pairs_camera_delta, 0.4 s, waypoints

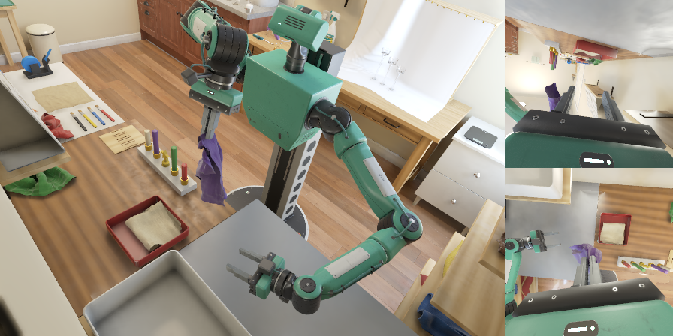R -108 -85 748, -27 83 49, -85 -44 28, 5. L -42 256 862, -85 -28 45, -53 52 -67, 53. Base. Camera 1727, 14 -73 -67

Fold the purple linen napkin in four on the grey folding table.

R: position x=+4 y=+5 z=+2 rotation rx=+3.0 ry=-9.5 rz=-8.7 grip=+2 | L: position x=-12 y=-9 z=+2 rotation rx=+0.0 ry=-0.1 rz=+0.0 | base forward=+0 left=+0 turn_left=+0.0
